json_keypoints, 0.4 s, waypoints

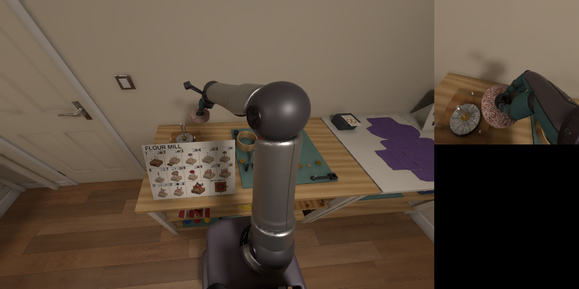R 660 189 287, 9 37 -93, 98 -21 1, 7, tips 15 32 124, 15 62 126, 7 45 62, -10 43 56, -22 42 51. Base. Camera 20 149 758, 65 -5 -76, -8 -100 0
{"arm": {"points": [648.4, 145.3, 398.2, 646.6, 192.2, 287.0, 672.5, 186.6, 287.3], "thumb": [15.1, 31.7, 124.0], "index": [15.4, 61.6, 125.8], "middle": [6.7, 44.9, 62.0], "ring": [-10.1, 43.3, 55.7], "little": [-21.9, 41.6, 51.0]}, "base": [0.0, 0.0, 0.000]}

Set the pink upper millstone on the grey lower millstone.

{"arm": {"points": [646.1, 246.5, 398.0, 637.1, 292.4, 287.0, 657.1, 292.5, 287.3], "thumb": [21.0, 71.4, 103.1], "index": [24.3, 20.5, 100.9], "middle": [6.7, 45.0, 61.9], "ring": [-10.3, 43.6, 55.5], "little": [-21.2, 40.9, 51.6]}, "base": [0.0, -0.8, 0.000]}
